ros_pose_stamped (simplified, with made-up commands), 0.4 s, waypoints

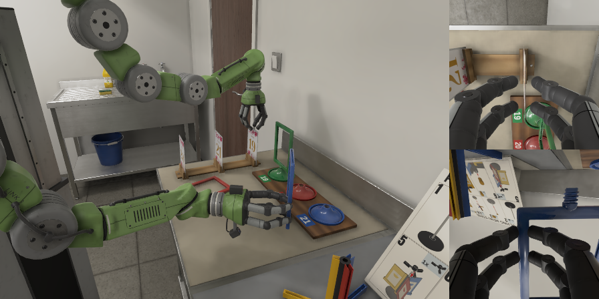R 558 106 143, 100 2 1, -1 99 -10, 8, tips 18 -12 146, 18 11 146, -18 11 146, -18 -13 146. L 413 639 170, 0 0 -100, 87 50 0, 15, tips 19 16 146, 18 -15 147, -18 -15 147, -18 16 146. Base. Camera 540 -463 541, -20 90 -40, 98 21 -2
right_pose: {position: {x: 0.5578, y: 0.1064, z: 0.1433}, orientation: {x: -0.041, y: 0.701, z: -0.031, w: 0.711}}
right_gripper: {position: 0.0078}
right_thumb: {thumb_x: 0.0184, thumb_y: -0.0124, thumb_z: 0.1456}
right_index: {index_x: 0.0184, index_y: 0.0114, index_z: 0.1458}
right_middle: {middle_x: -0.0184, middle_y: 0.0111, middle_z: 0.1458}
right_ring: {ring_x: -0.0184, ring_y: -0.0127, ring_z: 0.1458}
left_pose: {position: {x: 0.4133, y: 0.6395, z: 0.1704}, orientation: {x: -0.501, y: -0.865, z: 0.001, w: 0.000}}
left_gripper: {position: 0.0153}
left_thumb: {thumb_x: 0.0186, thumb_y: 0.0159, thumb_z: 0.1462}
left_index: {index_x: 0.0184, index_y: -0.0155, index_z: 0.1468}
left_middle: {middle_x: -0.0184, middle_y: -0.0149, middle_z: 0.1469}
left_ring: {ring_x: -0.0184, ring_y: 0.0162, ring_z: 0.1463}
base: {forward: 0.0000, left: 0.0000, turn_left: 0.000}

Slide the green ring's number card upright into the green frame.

right_pose: {position: {x: 0.5577, y: 0.1062, z: 0.1434}, orientation: {x: -0.041, y: 0.701, z: -0.030, w: 0.711}}
right_gripper: {position: 0.0000}
right_thumb: {thumb_x: 0.0184, thumb_y: 0.0078, thumb_z: 0.1353}
right_index: {index_x: 0.0184, index_y: -0.0186, index_z: 0.1284}
right_middle: {middle_x: -0.0184, middle_y: -0.0188, middle_z: 0.1288}
right_ring: {ring_x: -0.0184, ring_y: 0.0163, ring_z: 0.1307}
left_pose: {position: {x: 0.4146, y: 0.6395, z: 0.1543}, orientation: {x: -0.501, y: -0.865, z: 0.002, w: 0.000}}
left_gripper: {position: 0.0000}
left_thumb: {thumb_x: 0.0186, thumb_y: 0.0075, thumb_z: 0.1470}
left_index: {index_x: 0.0184, index_y: -0.0068, index_z: 0.1468}
left_middle: {middle_x: -0.0184, middle_y: -0.0057, middle_z: 0.1470}
left_ring: {ring_x: -0.0184, ring_y: 0.0082, ring_z: 0.1472}
base: {forward: 0.0001, left: 0.0000, turn_left: 0.000}
